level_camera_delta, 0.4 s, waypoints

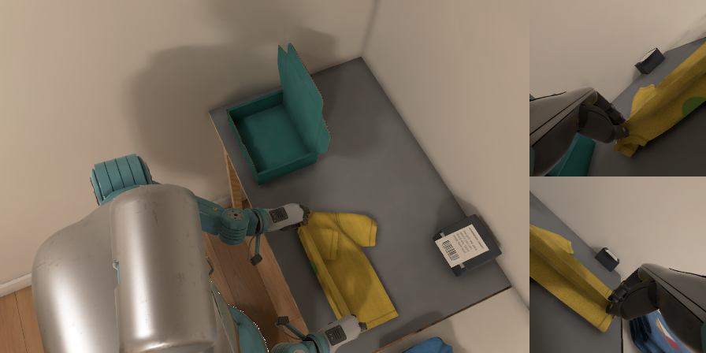R 212 1197 174, 41 90 18, 82 -45 36, 0, tips 16 36 125, 22 50 126, 3 47 126. L 96 1197 440, 41 90 18, -82 45 -36, 0, tips 15 -37 125, 21 -53 126, 6 -51 126. Base. Camera 1254, 0 90 43, 100 0 0

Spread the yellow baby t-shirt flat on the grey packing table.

R482521491502500495501t504536483i496478489m502489492 L482521493502500495500t504465483i498522489m499513493 B500500500
